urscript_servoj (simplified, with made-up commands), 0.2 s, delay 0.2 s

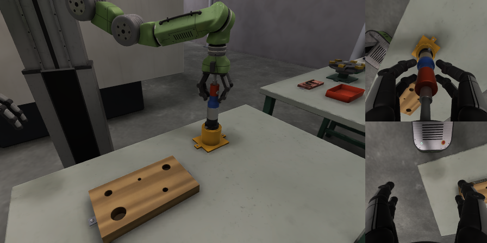R joints -21 -46 88 62 47 -130 -22, 380 -81 239, 0 0 -100, 0 100 0, 126, tips 18 -74 147, 18 74 147, -18 74 147, -18 -74 147. L joints 57 -1 52 52 46 -128 -143, 331 578 208, 1 1 -100, 67 74 1, 38, tips 18 27 147, 18 -27 147, -18 -27 146, -18 27 147. Torso joints 827. Base. Camera 932 268 497, -82 26 -51, 30 95 -1
right: servoj([-0.3727, -0.8080, 1.5286, 1.0863, 0.8215, -2.2720, -0.3766])
right: rq_move(0)
right: set_thumb([0.018, -0.074, 0.147])
right: set_index([0.018, 0.074, 0.147])
right: set_middle([-0.018, 0.074, 0.147])
right: set_ring([-0.018, -0.074, 0.147])
left: servoj([0.9899, -0.0238, 0.9065, 0.9122, 0.7993, -2.2353, -2.4969])
left: rq_move(178)
left: set_thumb([0.018, 0.027, 0.147])
left: set_index([0.018, -0.027, 0.147])
left: set_middle([-0.018, -0.027, 0.146])
left: set_ring([-0.018, 0.027, 0.147])
set_torso([0.827])
set_base([0.000, 0.000, 0.0000])

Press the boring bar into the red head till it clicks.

right: servoj([-0.3716, -0.8112, 1.5310, 1.0885, 0.8230, -2.2738, -0.3765])
left: servoj([0.9900, -0.0465, 0.9683, 0.9055, 0.8450, -2.3043, -2.4516])
left: set_ring([-0.018, 0.026, 0.147])
set_base([0.000, 0.000, -0.0001])
